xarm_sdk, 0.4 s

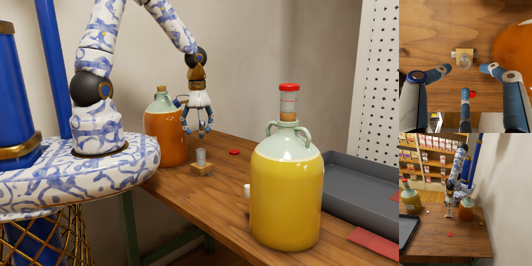R 375 138 906, 0 0 -100, 0 100 0, 60, tips 0 -38 147, 33 19 147, -33 19 147. Base. Camera 205 -844 1208, 16 94 -30, 98 -19 -5
arm.set_servo_cartesian([375.1, 138.1, 905.8, 179.8, -0.1, -180.0])
arm.set_gripper_position(358)
arm.move_thumb(0.0, -37.8, 146.9)
arm.move_index(33.2, 19.3, 147.1)
arm.move_middle(-32.6, 18.9, 146.9)
base.move(0.0, 0.0, 0.0)

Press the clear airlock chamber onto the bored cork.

arm.set_servo_cartesian([377.3, 136.6, 881.5, 179.8, 0.1, -179.9])
arm.move_thumb(0.0, -38.5, 146.8)
arm.move_index(33.2, 19.4, 147.0)
arm.move_middle(-33.2, 19.1, 146.7)
base.move(0.1, 0.0, 0.0)
